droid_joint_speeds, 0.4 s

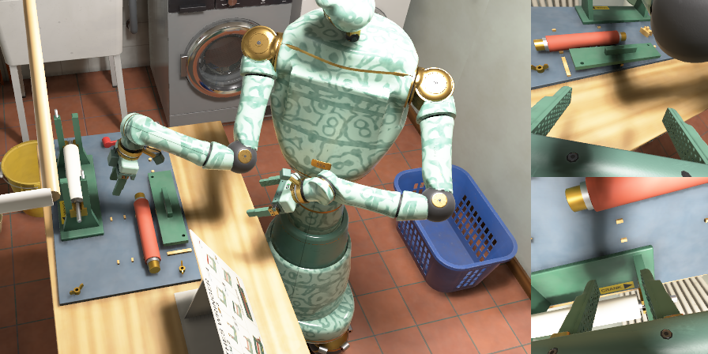R joints 50 -10 65 104 -7 -112 19, 406 -533 147, 19 -29 -94, 84 54 1, 50. L joints 63 21 -91 110 70 -36 8, 330 -136 173, 0 -85 -53, -100 -1 1, 110. Torso joints 438. Base. Camera 1549 125 1532, -69 -14 -71, -29 95 9

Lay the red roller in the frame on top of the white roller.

[-0.06, -0.01, -0.25, -0.15, 0.22, -0.47, -0.76, 0.54, 0.00, 0.00, 0.00, 0.00, 0.00, 0.00, 0.00, 0.00, 0.001, 0.000, 0.000, 0.000]
